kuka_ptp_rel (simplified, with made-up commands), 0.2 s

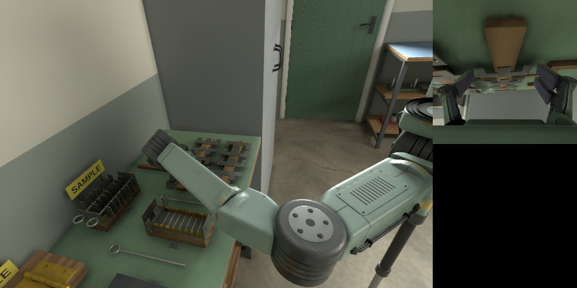R joints -52 90 86 85 59 70 -117, 812 -60 873, 7 -63 -78, 100 1 8, 112. Torso joints 618. Base. Camera 517 494 1356, 28 -80 -54, -96 -28 -9

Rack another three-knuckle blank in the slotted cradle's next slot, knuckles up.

PTP_REL {A1 0.07, A2 -0.24, A3 0.26, A4 -0.02, A5 0.18, A6 -0.25, A7 0.08}
GRIP(86.8)
